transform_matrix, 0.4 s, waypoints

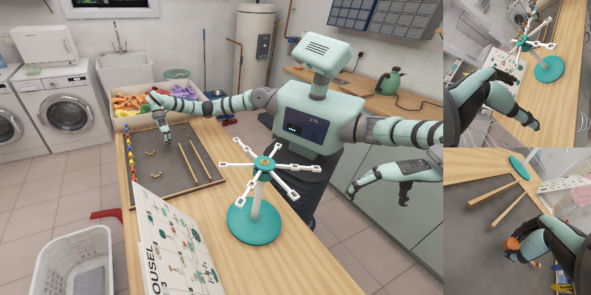R 469 -505 49, 0 0 -100, 43 90 0, 23, tips 13 20 104, 18 57 106, 4 56 106. L 503 293 308, 1 1 -100, -47 88 0, 81, tips 13 10 103, 18 -89 104, 3 -90 105. Base. Camera 935 231 647, -61 -51 -60, -66 75 2
right matrix: -0.903 0.429 0.000 0.469 0.429 0.903 0.002 -0.505 0.001 0.002 -1.000 0.049; gripper: 0.023; thumb: 0.013 0.020 0.104; index: 0.018 0.057 0.106; middle: 0.004 0.056 0.106
left matrix: -0.882 -0.471 0.009 0.503 -0.471 0.882 0.010 0.293 -0.013 0.004 -1.000 0.308; gripper: 0.081; thumb: 0.013 0.010 0.103; index: 0.018 -0.089 0.104; middle: 0.003 -0.090 0.105
base: 0.000 0.000 0.000

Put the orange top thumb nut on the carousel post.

right matrix: -0.822 0.570 -0.002 0.471 0.570 0.822 0.000 -0.478 0.001 -0.001 -1.000 0.147; gripper: 0.008; thumb: 0.014 0.034 0.102; index: 0.018 0.049 0.103; middle: 0.004 0.050 0.104
left matrix: -0.882 -0.471 0.010 0.503 -0.471 0.882 0.009 0.293 -0.013 0.004 -1.000 0.309
